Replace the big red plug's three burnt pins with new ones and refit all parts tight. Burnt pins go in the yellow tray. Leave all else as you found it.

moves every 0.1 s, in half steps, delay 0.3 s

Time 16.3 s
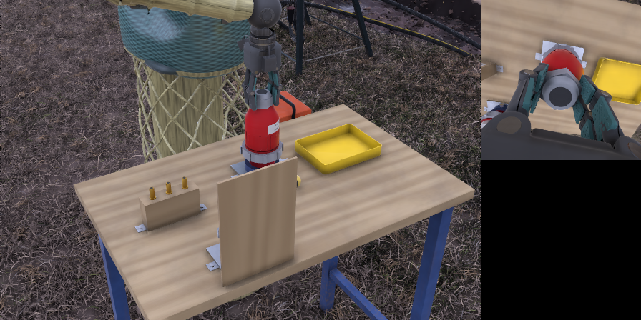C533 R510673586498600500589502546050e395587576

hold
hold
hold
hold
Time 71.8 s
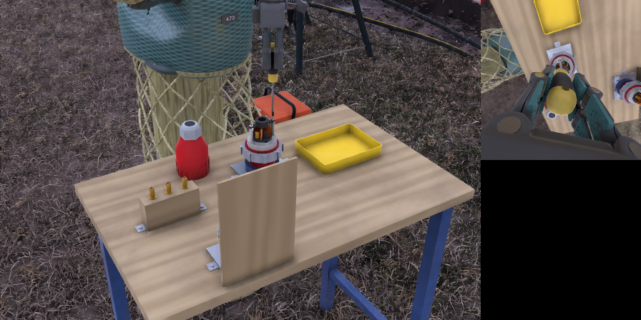C533 R517647589500600500482500402031e398576579

R501498502500606500500e503468516
R501498502501606502500
R501498502501606502500e507462521
R501498502500608500500e506466519
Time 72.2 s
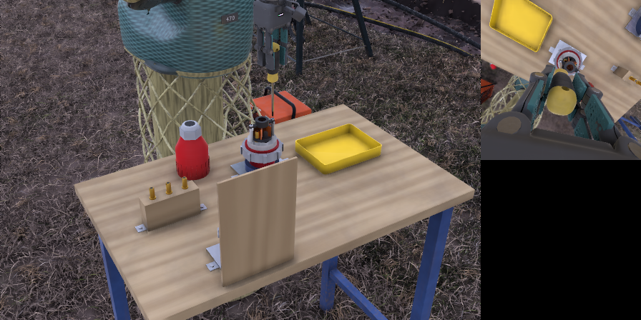C533 R517647590500600500418500443031e398570582

R501500502500608500500
R501498502500598500500e511462524
R501498502500558500500
R501498502500518500500
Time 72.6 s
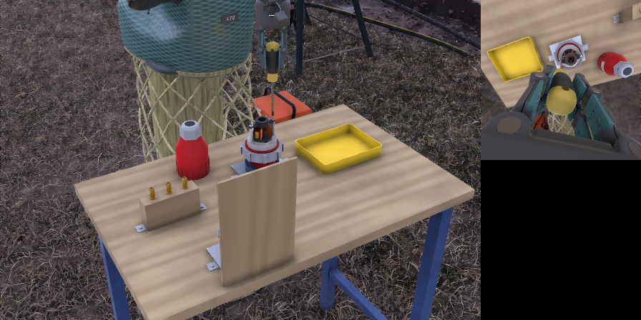C533 R517647590500600500402500520031e400562587

hold
hold
R501504502
R501510502
